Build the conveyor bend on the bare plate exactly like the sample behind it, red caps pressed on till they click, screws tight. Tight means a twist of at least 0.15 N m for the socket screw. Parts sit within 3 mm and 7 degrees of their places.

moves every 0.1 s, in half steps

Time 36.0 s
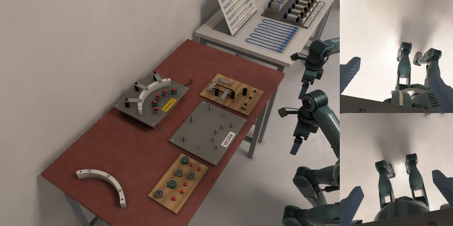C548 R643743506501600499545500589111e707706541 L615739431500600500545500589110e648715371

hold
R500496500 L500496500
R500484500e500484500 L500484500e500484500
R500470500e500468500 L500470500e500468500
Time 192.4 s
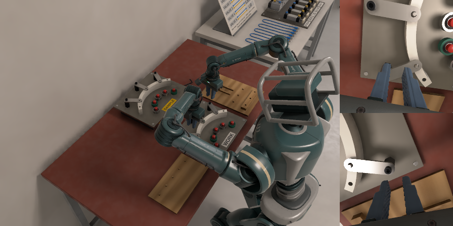C548 R547792546502600500431501572021e617714547 L519789494501600501581500441020e496716425

R503502547501408498500 L590482564500512500500
R504504546500408500500e509520511 L591486563500512500500
R504504546500408500500 L586488559500512500500
R504504546502406501500 L572490550500510500500
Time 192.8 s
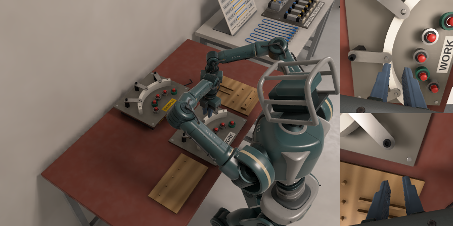C548 R548793558502600500400502502021e619719550 L541785509501600500574500433020e506713443

R504506546500408500500 L550494534501508498500
R504506546500408500500 L526496517
R504506546500408500500
R504504546500406500500
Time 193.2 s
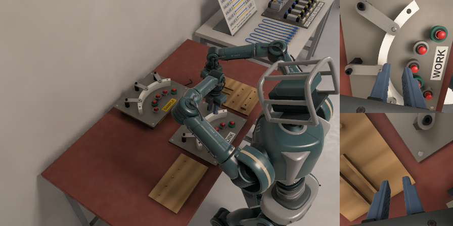C548 R549794567501600500417501445021e620725552 L546784513501600501572499431020e511713448

R503504547500406500500
R504506546500408500500
R504506546500408500503e494512500
R504504546500408500500
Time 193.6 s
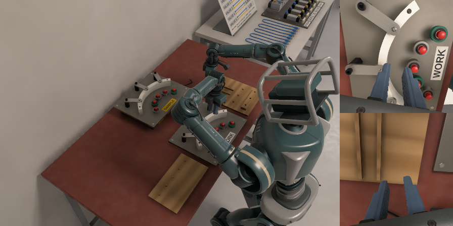C548 R550795578501600500481500402024e619729553 L546784513501600501572500431020e510713448

R502504543500410500500
R502506537500426500500
R502504526500448500500
R502500513500470500500
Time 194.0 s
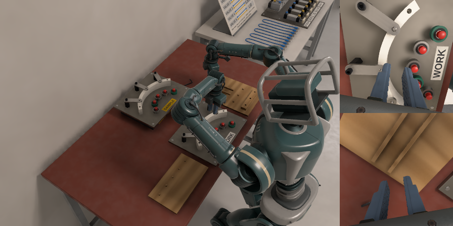C548 R550796585501600499530499404024e617732552 L546784513501600501572499431020e510713448

L500500500
hold
hold
B504499505
